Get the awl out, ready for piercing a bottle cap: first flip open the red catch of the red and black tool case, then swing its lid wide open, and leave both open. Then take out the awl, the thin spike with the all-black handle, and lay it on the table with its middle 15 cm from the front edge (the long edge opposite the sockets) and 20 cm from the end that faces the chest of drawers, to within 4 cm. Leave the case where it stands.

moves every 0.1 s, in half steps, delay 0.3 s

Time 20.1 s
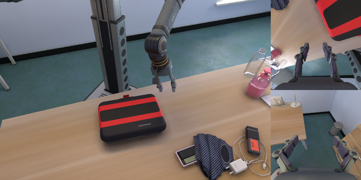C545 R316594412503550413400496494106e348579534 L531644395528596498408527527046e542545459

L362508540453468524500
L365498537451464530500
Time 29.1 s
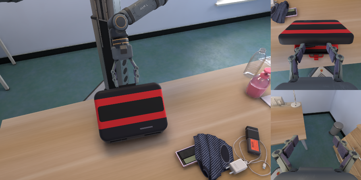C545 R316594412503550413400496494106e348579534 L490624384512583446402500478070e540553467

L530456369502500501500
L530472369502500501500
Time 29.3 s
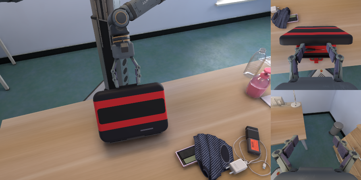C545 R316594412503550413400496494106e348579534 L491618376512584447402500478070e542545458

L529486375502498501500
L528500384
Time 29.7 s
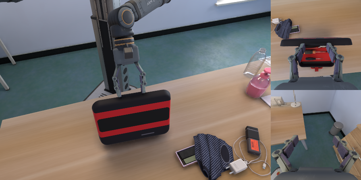C545 R316594412503550413400496494106e348579534 L497609352511586450402500479070e532555449

L515516435500498500500
L510516453
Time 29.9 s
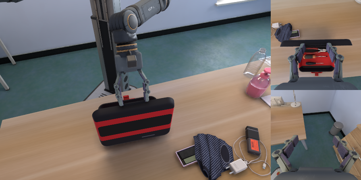C545 R316594412503550413400496494106e348579534 L498609345511586450402500479070e528558447

L506512470500500500513
L504510483
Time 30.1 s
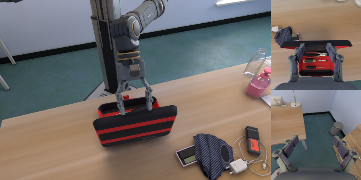C545 R316594412503550413400496494106e348579534 L500610337511586451402500479069e521561442

hold
hold
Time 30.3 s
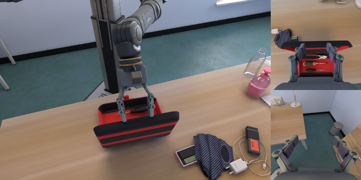C545 R316594412503550413400496494106e348579534 L501611333511586451402500479070e516562439

hold
L499496504
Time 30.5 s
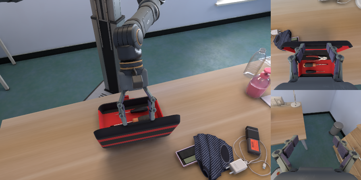C545 R316594412503550413400496494106e348579534 L501612331511587451402500479073e514563438

hold
hold
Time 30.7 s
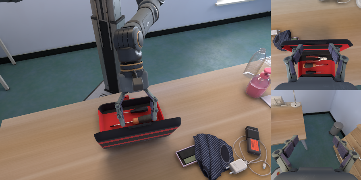C545 R316594412503550413400496494106e348579534 L501612330511587451402500479083e514563438

hold
hold
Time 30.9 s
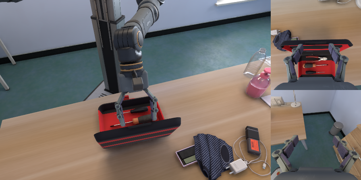C545 R316594412503550413400496494106e348579534 L501612330511587451402500479083e514563438

hold
L501496503
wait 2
L495492528503490507500
L490492554509478516460
L488498579517462526460
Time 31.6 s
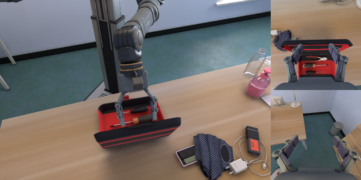C545 R316594412503550413400496494106e348579534 L501612330511587451402500479083e514563438

L491508593523450534460
L497526594528442541462
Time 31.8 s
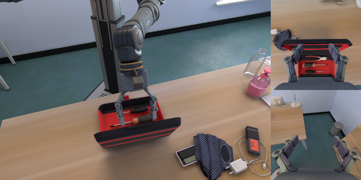C545 R316594412503550413400496494106e348579534 L501612333510587453403498475083e516562439

L502544590530436544500
L508558585532434546500
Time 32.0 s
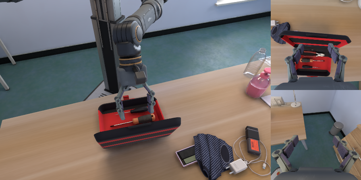C545 R316594412503550413400496494106e348579534 L500612338509590456406493466075e518562440

L511566580532434546500
L514568579532434546500
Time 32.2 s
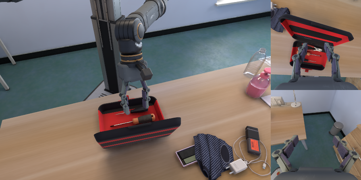C545 R316594412503550413400496494106e348579534 L500614345505593464414486451049e522560443

L512570578531434547500
L515568578529434546500
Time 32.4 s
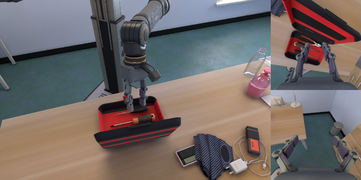C545 R316594412503550413400496494106e348579534 L500620353497597474430480431041e527558445

L514568577529434546500
L514566577530434544500
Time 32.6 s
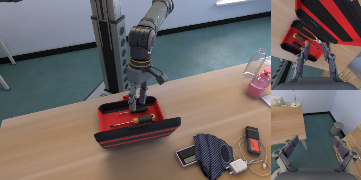C545 R316594412503550413400496494106e348579534 L501625358491598480442479421041e528557446

L514566577530434544500
L512566575529438543500
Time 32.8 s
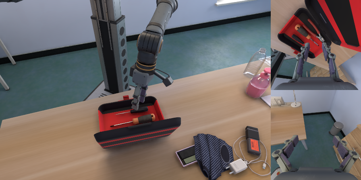C545 R317594412503550413400496494106e348579534 L502630364482597485460479411041e531555448

L514564572527440542500
L513556564523452534500
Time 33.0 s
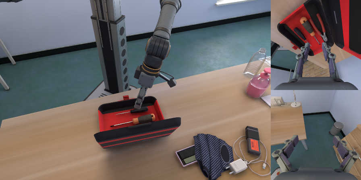C545 R317594412503550413400496494106e348579534 L503636369472595489479483404041e533555451

L510546553517464526500
L507530536510478514500
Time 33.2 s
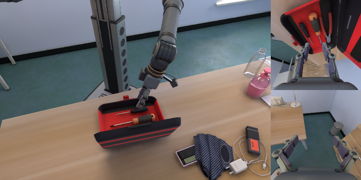C545 R317594412503550413400496494106e348579534 L504641375463592491498489401041e534554453

L503518524
hold
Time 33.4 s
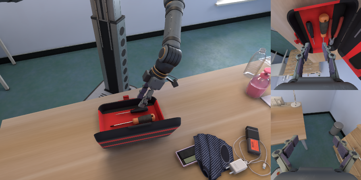C545 R317594412503550413400496494106e348579534 L505647381454588491515498401041e535556457

hold
hold
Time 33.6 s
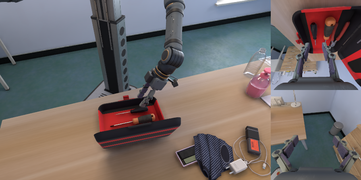C545 R317594412503550413400496494106e348579534 L506649383452587490519500402041e535557458

L499496502499500502500
hold
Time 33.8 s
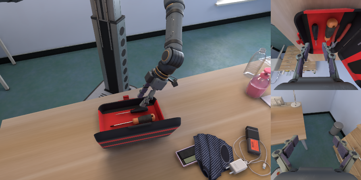C545 R317594412503550413400496494106e348579534 L506650384452587490520500402041e535557458

hold
L501498503500500500500
hold
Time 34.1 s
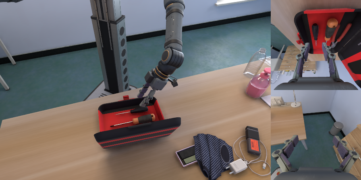C545 R317594412503550413400496494106e348579534 L506650384451587490520500402041e535557458

L499512502
L497536501
L496558499498502499500
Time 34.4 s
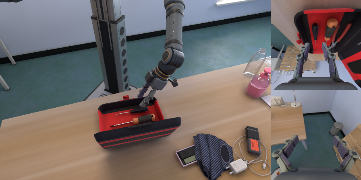C545 R317594412503550413400496494106e348579534 L506650384451587490520500402041e535557458

L496570499
L494570501
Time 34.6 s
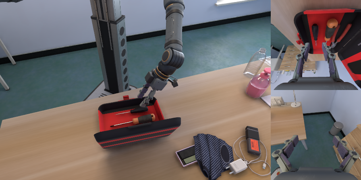C545 R317594412503550413400496494106e348579534 L506652384451587490520500402041e533559458

L496562502
L498548503
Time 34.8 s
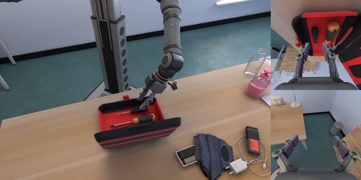C545 R317594412503550413400496494106e348579534 L506656383451587490520500402041e531561458

L498528503
hold
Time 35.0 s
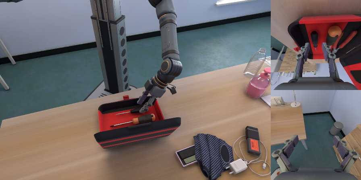C545 R316594412503550413400496494106e348579534 L505661383451587490519500402041e526565456

L499502502500500500500
L499498502500500500474
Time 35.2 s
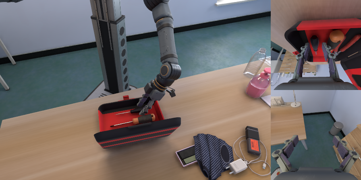C545 R316594412503550413400496494106e348579534 L505666383451587490519500402041e522568454

hold
hold
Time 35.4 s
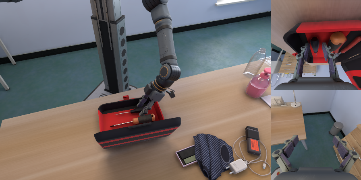C545 R316594412503550413400496494106e348579534 L505667383451587490519500402041e520569453

hold
hold
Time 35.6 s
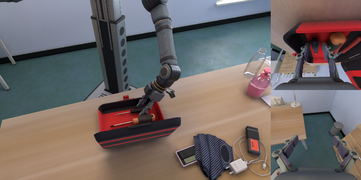C545 R317594412503550413400496494106e348579534 L505667383451587490519500402041e520569453

hold
L501488503
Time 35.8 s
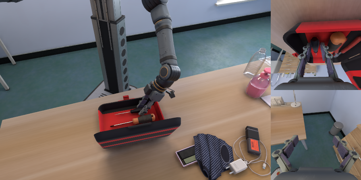C545 R316594412503550413400496494106e348579534 L505667383451587491519500402025e520569453

L501470503
L499446502
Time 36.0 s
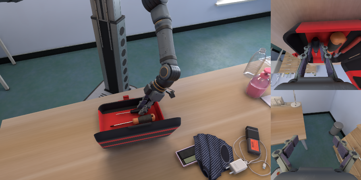C545 R316594412503550413400496494106e348579534 L505667383451587491519500402024e520569453

L494428501
L487424501
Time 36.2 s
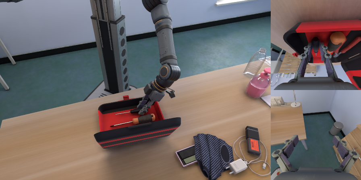C545 R316594412503550413400496494106e348579534 L505666383451587490519500402024e520569453

L483432500
L486450500
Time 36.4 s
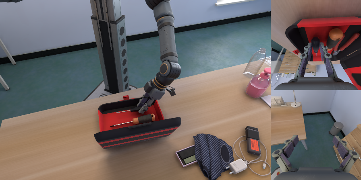C545 R316594412503550413400496494106e348579534 L505662383452587490519500402024e523567455

L490470501
hold
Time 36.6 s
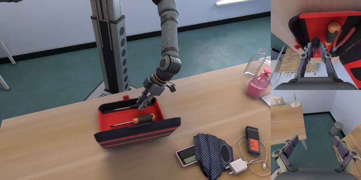C545 R317594412503550413400496494106e348579534 L504656383452587490519499402024e528564457

hold
hold
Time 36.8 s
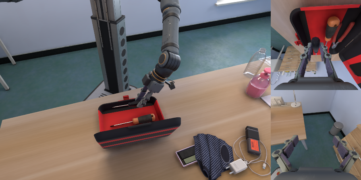C545 R316594412503550413400496494106e348579534 L503652383451587490519500402024e532560458

hold
L476496496500496500500
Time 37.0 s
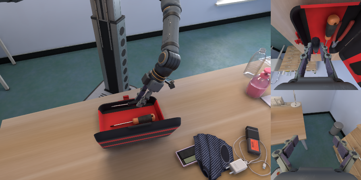C545 R317594412503550413400496494106e348579534 L503651383451587491519500402024e532560458

L451496491500490500500
L416498482500482500500
L392498478500478500500
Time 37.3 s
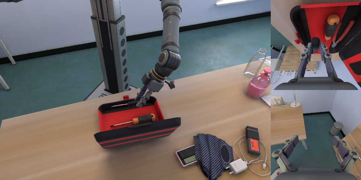C545 R317594412503550413400496494106e348579534 L503651383451587491519500402024e532560458

L375496474500474500500
L369494472497472501500
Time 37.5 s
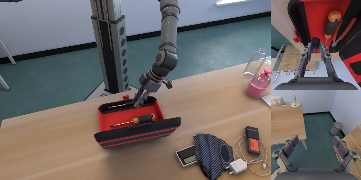C545 R317594412503550413400496494106e348579534 L497651381452587489523500403024e531562459

L366494473497472501500
L366496473497472501500
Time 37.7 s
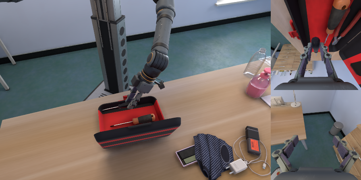C545 R317594412503550413400496494106e348579534 L487651379453587486530501404024e527566459

L365498472499470502500
L365500472500470500500
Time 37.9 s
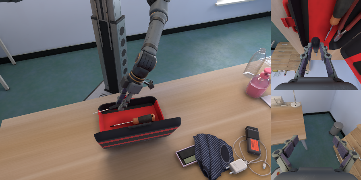C545 R316594412503550413400496494106e348579534 L479651377454587483535500406024e525568460

L366504470500472500500
L368508471500474500500
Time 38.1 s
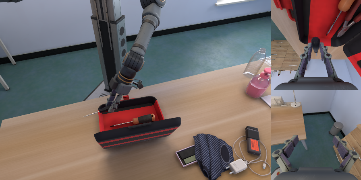C545 R316594412503550413400496494106e348579534 L469651375455587479542500409024e519572460

L369514472497476501500
L368518474497476501500
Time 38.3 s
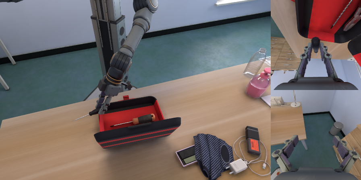C545 R316594412503550413400496494106e348579534 L458652373457587476550500413024e510577460

L368520474498476499500
L368522474500476500500
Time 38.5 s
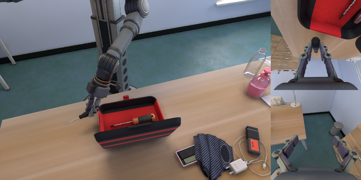C545 R316594412503550413400496494106e348579534 L447653370459587473556501417024e501581459

L368524474500478500500
L374526476500478500500
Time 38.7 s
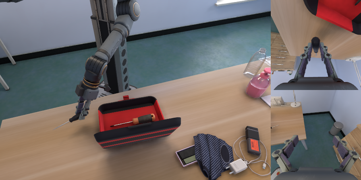C545 R316594412503550413400496494106e348579534 L437655368461587470561500421024e491583458

L400536481498484499500
L430546489497488501500
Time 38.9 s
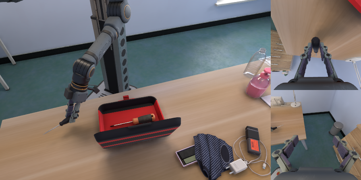C545 R316594412503550413400496494106e348579534 L424657364463587467568500426024e476583455

L463548497
L487542501
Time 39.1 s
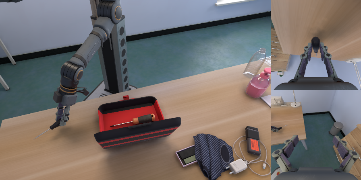C545 R316594412503550413400496494106e348579534 L416659363465587465571500429024e471582453

L501526503500498500500
hold
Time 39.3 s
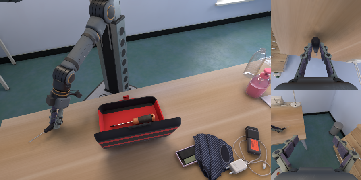C545 R316594412503550413400496494106e348579534 L410663362466587464573500431024e464579449

hold
hold
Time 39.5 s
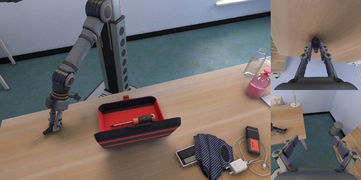C545 R316594412503550413400496494106e348579535 L409667362466587463573500432024e461576445

hold
hold
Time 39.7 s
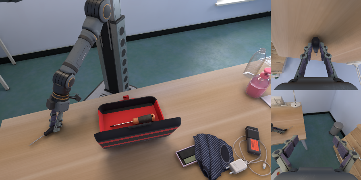C545 R316594412503550413400496494106e348579535 L409668362466587463574500432024e460576445

hold
hold
L504498501
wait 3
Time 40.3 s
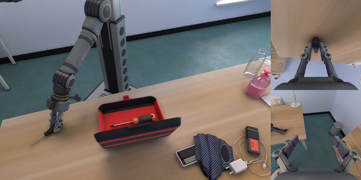C545 R316594412503550413400496494106e348579534 L409668362466587463574500432024e460576445

L502498501500500500518
hold
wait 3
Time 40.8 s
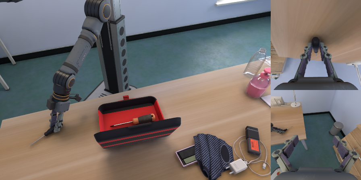C545 R316594412503550413400496494106e348579534 L409668361466587463574500432024e460576444

L502496504
L504494505
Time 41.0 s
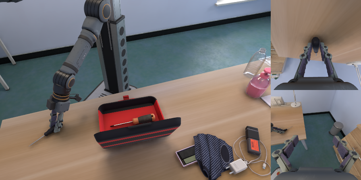C545 R316594412503550413400496494106e348579534 L409668361466587463574500432031e460575444

L508478510
L513458513500500500528
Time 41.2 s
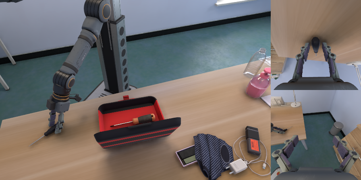C545 R316594412503550413400496494106e348579534 L409668361466587463574500432042e460575444

L520432521
L525412527
